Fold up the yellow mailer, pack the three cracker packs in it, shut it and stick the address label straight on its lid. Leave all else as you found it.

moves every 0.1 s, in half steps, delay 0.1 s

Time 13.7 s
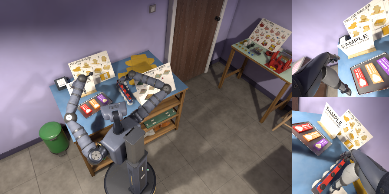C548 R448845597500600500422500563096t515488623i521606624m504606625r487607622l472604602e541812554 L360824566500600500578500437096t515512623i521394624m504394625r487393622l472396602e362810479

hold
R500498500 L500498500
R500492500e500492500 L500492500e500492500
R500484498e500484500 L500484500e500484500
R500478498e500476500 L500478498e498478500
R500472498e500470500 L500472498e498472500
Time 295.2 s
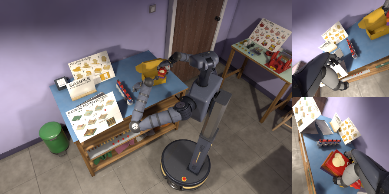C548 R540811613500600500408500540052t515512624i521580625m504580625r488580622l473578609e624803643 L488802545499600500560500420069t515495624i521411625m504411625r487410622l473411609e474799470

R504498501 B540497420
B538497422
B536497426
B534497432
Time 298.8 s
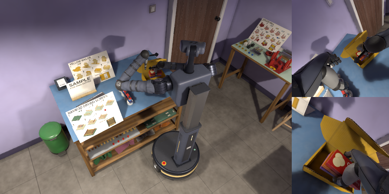C548 R522864661500600500464500593052t515512625i521580625m505580625r487580622l472577609e612826640 L496802621499600500517500401069t515495624i520411625m504411625r487410622l473411609e449799553

hold
hold
hold
hold
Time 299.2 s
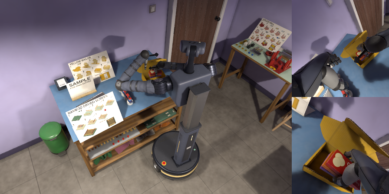C548 R522864662500600500464500593052t515512625i521580625m505580625r487580622l472577609e612826640 L496802621499600500517500401069t515495624i521411625m504411625r487410622l473411609e449799553

R502496500
hold
hold
hold
R489526527
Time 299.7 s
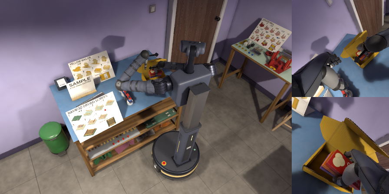C548 R522863662500600500464500593052t515512625i521580625m505580625r487580622l472577609e612826640 L496802621499600500517500401069t515495624i521411625m504411625r487410622l473411609e449799553

R479556549
R484574542e486508491
R492578522e491514487
R499576506e494520483
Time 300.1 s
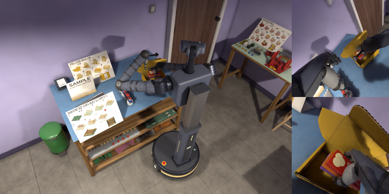C548 R519876669500600500464500593052t515512625i521580625m505580625r487580622l472576609e609828638 L496802621499600500517500401069t515495624i521411625m504411625r487410622l473411609e449799553

R502568500
R502552498
R500536498
R500518500
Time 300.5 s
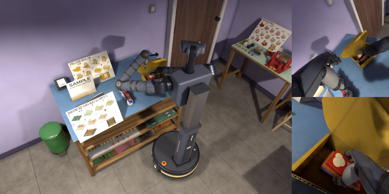C548 R519888670500600500464500593052t515512625i521580625m505580625r487580622l472576609e608831635 L496802621499600500517500401069t515495624i521411625m504411625r487410622l473411609e449799553

Ri500491499m499495499r501498500l499500500
R502498500
R502498500
hold
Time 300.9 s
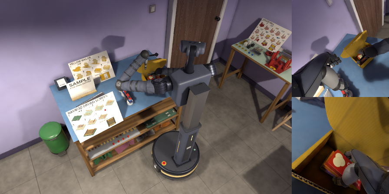C548 R519891670500600500464500593052t515512625i521580625m503580625r488580622l471577609e608832634 L496802621499600500517500401069t515495624i520411625m504411625r487410622l473411609e449799553

hold
R500500500t500509499i500495500m500498500r500499500 L486514513506494489500t500492500i500509500m500508500r500508500l500506500
Rt500499500i500499500m500499500r499500500 L473528526511486475500t500488500i501512500m500512500r500512500l500510500
Rt500498500i500501500m500501500r500502500l500502500 L465536530512484471500t500489500i500512500m500512500r500512500
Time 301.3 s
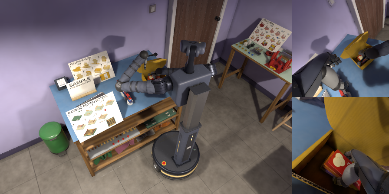C548 R519891670500600500464500593054t515511624i521580625m503580626r488580622l471577609e608832634 L494805624508600504522502402056t515489625i521418625m504418625r487417622l473417610e449802548

Rt500498500i500503500m500503500r500503500l500503500 L465536530513484473500t500499500i500501500m500501500r500506500l499504499
Rt500498500i500504500m500504500r501505500l500505500 L467534529515484472500t500494500i500503500m500501500r500504500l499503500
R502494500t500496500i500505500m500505500r500505500l500509500 L470534531515484472500t500497500i500503500m500503500
R502474500t500497500i500503500l501507500 L470536531513484473500l500501500
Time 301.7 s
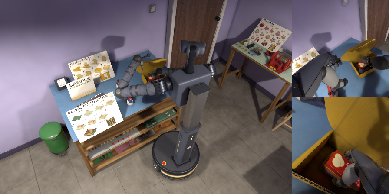C548 R519890670500600500464500593061t515508625i521584625m503584626r488585622l471582609e608832634 L487812631528595516534506406044t515482625i521424625m504422625r487424622l472423609e449809538

R500450500t500499500l502504500 L468536531513484473500t500497500i500503500m500502500
R500434500 L468536531515484472500t500491498i500505499m500503499
R501428496t500501500m501500500l501501500e504476522 L467536529515484472500t500499500i501500500m500501500
R505420485e509474523 L469536529513484473500t500502500i500499500
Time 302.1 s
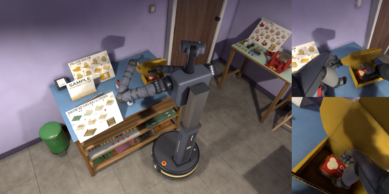C548 R519877669500600500464500593064t515507625i521586625m504586626r488586622l473587609e610828638 L481820638544585530546507412034t515476624i521428625m504427625r487425622l473423609e452816531

R515414472e512478520 L470536531513484473500
R535424460l500501500e530488516 L470536531513482473500m500499500
R558442455 L472536530513482473500
R580458463 L472536530515484472500
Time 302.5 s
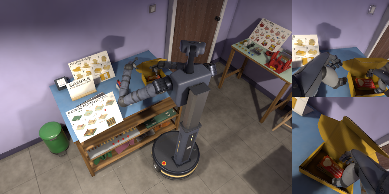C548 R524862663499600501464499593064t515507625i521586625m504586626r488586622l473588609e613825641 L475827645555573542557504418039t515480624i521426625m504426625r487425622l473423609e455821529

R593468475498500500500 L472538532513484473500
R587472494498504509500 L474542544508488480500
R572472514495506517500 L478544560506492489500
R555474530493508526500e587492494 L479546576
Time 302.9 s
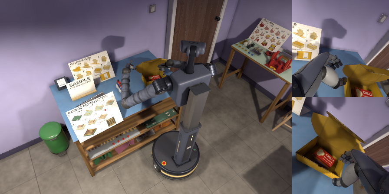C548 R544854660492600500467498594064t515507625i521586625m504586626r488586622l473589609e635826641 L469836656562558553565500424040t515481624i521426625m504425625r487425622l473423609e461830534

R545474540492512532500e584490491 L481544577
R543472542493512534500 L490528549
R543472542493512534500 L497508515
R543470538493512536500
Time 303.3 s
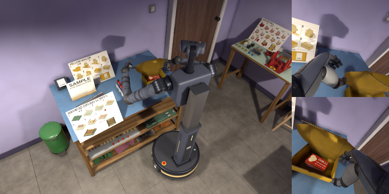C548 R552849668471596496474496597064t515507625i521586625m504586626r488586622l473589609e649824640 L466843667562557553565500424040t515481624i521426625m504425625r487425622l473423609e464831544

R543472538493512536500
R541474541493512534500 L500500500500500500500
R539474543493512534500
R541474543493512536500
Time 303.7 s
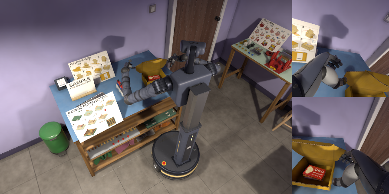C548 R560842676446584495484496599064t515507625i521586625m504586626r488586622l473589609e664822634 L466842666562557554565500424040t515481624i521426625m504425625r487425622l473423609e464831544

R541474541493512536500
R541474541495512534500 L500498498
R537478541495512534500e538484478
R521494551495510527500
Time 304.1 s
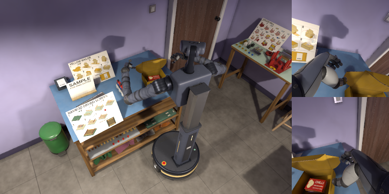C548 R569835687424565497495498600064t515507625i521586625m504586626r488586622l473589609e678818627 L466842666562557554565500424040t515481624i521426625m504425625r487425622l473423609e464831544

R500512561496508519500
R478532572
R464544573
R473530546500500500500
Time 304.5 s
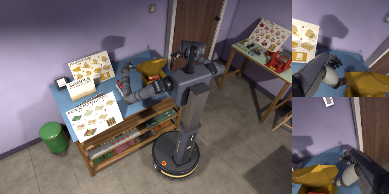C548 R566839700418557499498500600064t515507625i521586625m504586626r488586622l473589609e673821628 L466842666562558554566500424040t515481624i521426625m504425625r487425622l473423609e464831544

R491510514
hold
hold
hold
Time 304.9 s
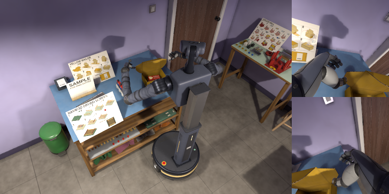C548 R564842703418557499498500600064t515507625i521586625m504586626r488586622l473589609e668822631 L466842666562557554565500424040t515481624i521426625m504425625r487425622l473423609e464831544

hold
R498502500 L498502500
R498502500 L498500500
hold
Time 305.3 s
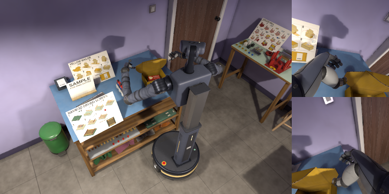C548 R564842704418558499499500600064t515507625i521586625m504586626r488586622l473589609e668823631 L466842666562557554565500424040t515481624i521426625m504425625r487425622l473423609e464831544

hold
hold
R480514500t500504500i500495500m500496500r500496500l500495500 L515516515t500498500i500502500m500503500r500503500l500503500
R461528500t500512500i500487500m500488500r500488500l500488500 L532528526t500496500m500501500
